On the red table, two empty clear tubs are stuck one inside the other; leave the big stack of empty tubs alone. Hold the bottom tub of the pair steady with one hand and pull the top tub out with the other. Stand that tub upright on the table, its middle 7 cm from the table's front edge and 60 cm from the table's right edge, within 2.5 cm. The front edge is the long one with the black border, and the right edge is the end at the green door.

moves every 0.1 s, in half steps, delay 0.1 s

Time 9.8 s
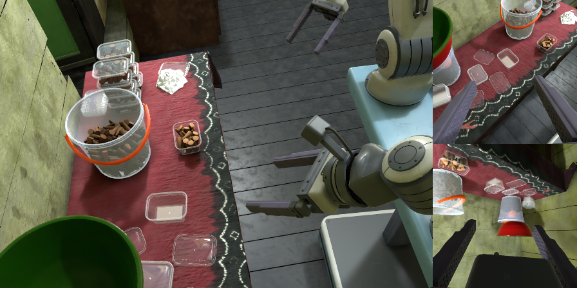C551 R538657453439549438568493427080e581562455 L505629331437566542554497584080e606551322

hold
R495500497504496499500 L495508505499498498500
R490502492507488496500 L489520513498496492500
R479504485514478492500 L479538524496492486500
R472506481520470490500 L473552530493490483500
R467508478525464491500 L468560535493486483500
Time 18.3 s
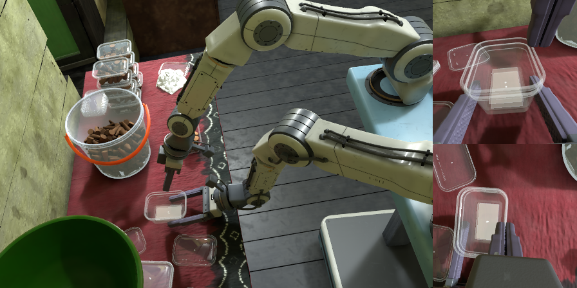C551 R442715387465593486498514599000e510599401 L442730377404529496497501600068e523642365

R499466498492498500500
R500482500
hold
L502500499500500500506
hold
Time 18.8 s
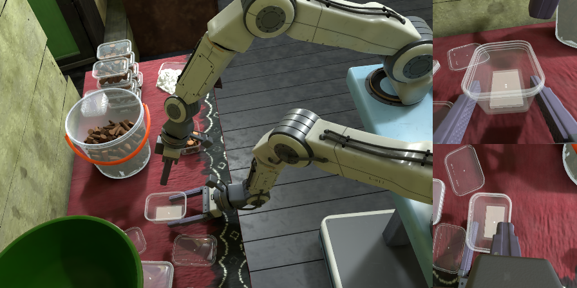C551 R441709387465591480497521598000e512595404 L442730377404529496497501600070e523642365

hold
hold
R502502499504500499518 L500500500
R502506499510500497500
R500514500516500498500
R500522500520500499500
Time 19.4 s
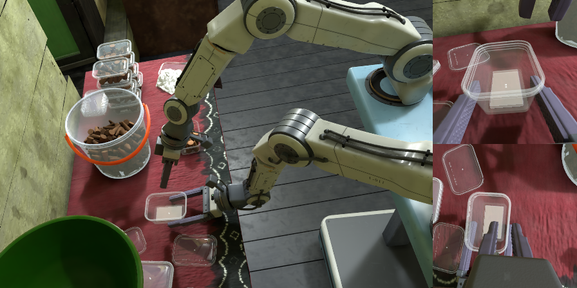C551 R442709387466592483497518598018e512595403 L442730377404529496497501600070e523642365

R500532500523500500500
R499540498523500502500
R500544500521500503500
R498542499518500504500
R498536501
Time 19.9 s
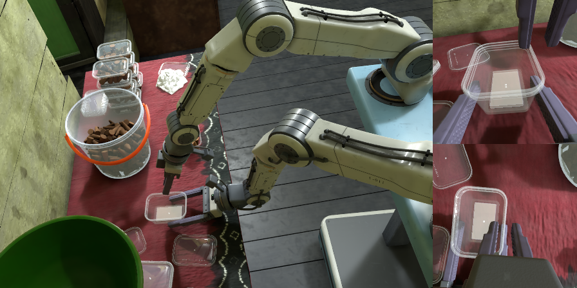C551 R442717387465594498497501600018e510600397 L442730377404529496497501600070e523642365

R500528500
R501516502
hold
hold
R500500500
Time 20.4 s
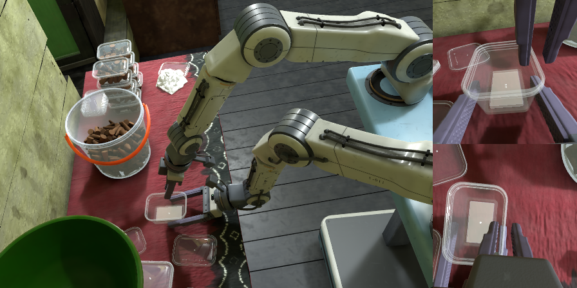C551 R442722387465593501497498600018e509604395 L442730377404529496497501600070e523642365

hold
R500500500500500500497
hold
R500500500500500500497
hold
R500500500500500500497
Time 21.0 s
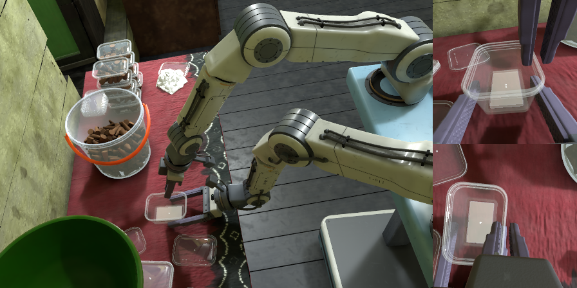C551 R442722387465594501497498600012e509604395 L442730377404529496497501600070e523642365

hold
R500498500500500500497
hold
hold
hold
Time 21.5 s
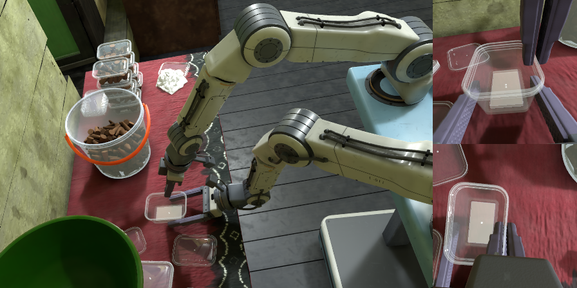C551 R441722387464593500497498600005e509604395 L442730377404529497497501600069e523642365

hold
R501496502502500499507
R501492502
R501486502
R501482502494500500500
R501480502487500499500
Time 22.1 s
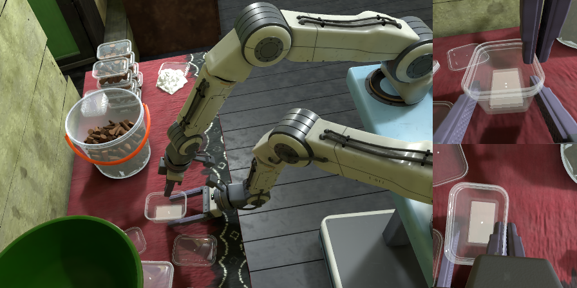C551 R442721387465594501498498600005e509604395 L442730377404529497497501600068e523642365

R501478502481500499500 L500500500500500500506
R501476502477498498500
R500472500475498498500
R498464501475500500500
R498454499480500501500
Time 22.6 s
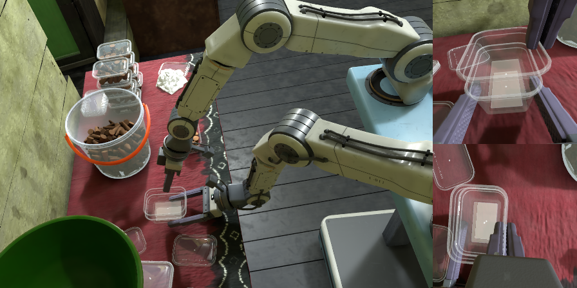C551 R442716387466593488497512599004e510600401 L442730377404529496497501600067e523642365

R498452499
R499458498
R501474498
R502488499498500501500
hold
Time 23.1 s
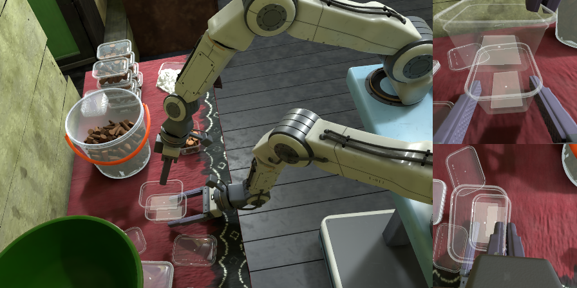C551 R441707387465591480497521598004e512594404 L442730377404529496497501600067e523642365

hold
hold
hold
R513498519501496498500 L500500500500500500513
R530498542505492495500 L502500499
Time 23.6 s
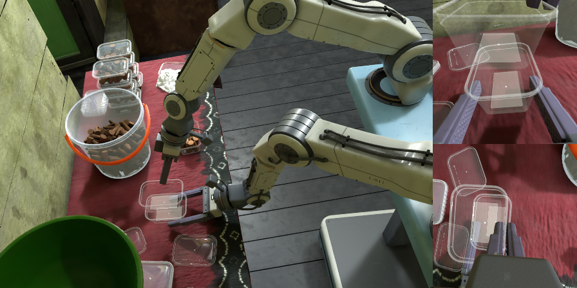C551 R442707387465591479497521598004e512593404 L442730377404529496497501600067e523642365

R548498570507486494500 L515500500498498501500
R560500586507480494500 L533498500496496499500
R566508592507472494500 L565494502493492496500
R565516588507464496500 L591488501491490490500
R555526574506458498500 L611476489490488478500
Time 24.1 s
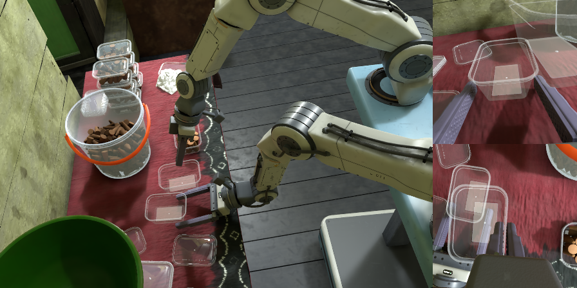C551 R453707403472593479484517597004e515589413 L449729377405531493494504600080e525641368

R542534555504456501500 L615462472489486468500
R526546537505454503500 L605446451490486463500
R517554525503454505500 L593438438492490463500
R508554514502460508500 L572438435496492468500
R504550507500466508500 L553446442497494474500
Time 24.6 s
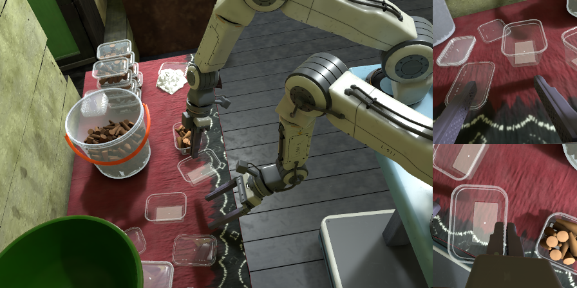C551 R460716413478594473453514587004e513593423 L472720369416551483488513598080e532618374

R502538501500476506500 L531466461
R501526502501484504500
L504496493
R500506500
hold
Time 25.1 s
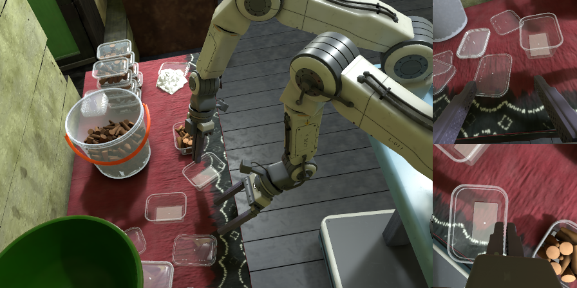C551 R461723414479593470440512579004e511600425 L477714363421558481487515598080e533604370

hold
R500502500500500500516
hold
R500500500
hold
R500496500
R502482501
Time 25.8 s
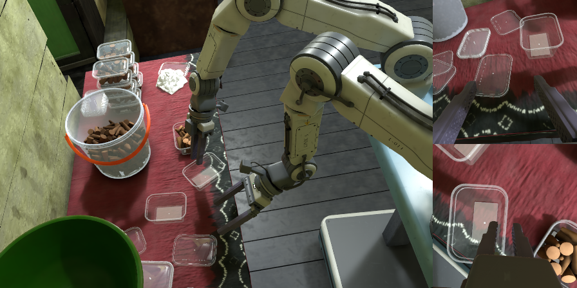C551 R461723414479593470440512579020e510600425 L477714362421558481487515598080e533604370

R506462507498498501540
R513432517499498502540
R520412530499500502540
R524410535499502502528
R523424533
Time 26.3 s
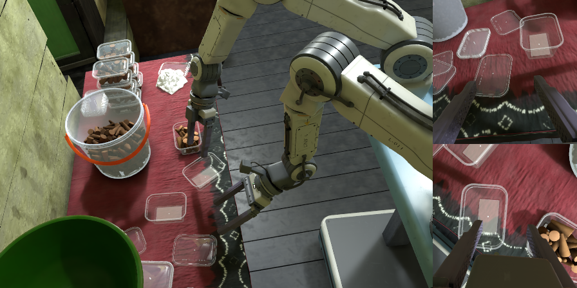C551 R463711417478593470439511579075e515592427 L477714362421558481487515598080e533604370

R518454522
R509478510500500500500
hold
hold
hold
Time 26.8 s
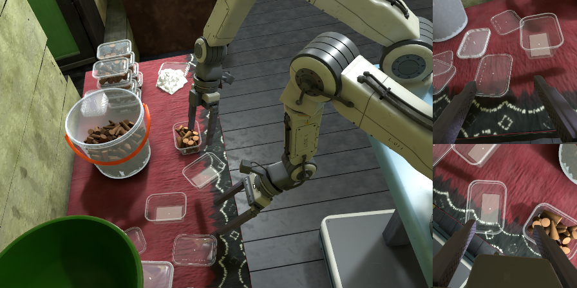C551 R466703421477592469440512579080e521584429 L477714362421558481487515598080e533604370

hold
hold
hold
hold
hold
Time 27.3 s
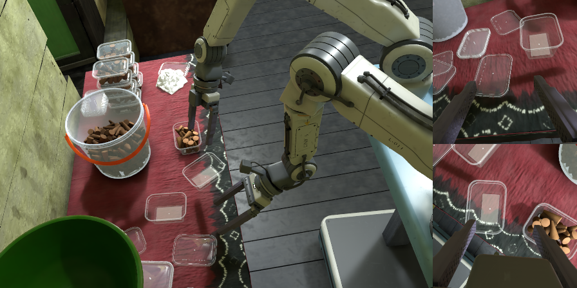C551 R466703421477592469440512579080e521584429 L477714362421558481487515598080e533604370

hold
hold
hold
hold
hold
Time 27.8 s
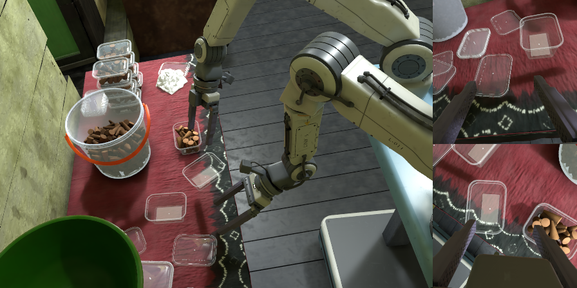C551 R466703421477592469440512579080e521584429 L477714362421558481487515598080e533604370

done
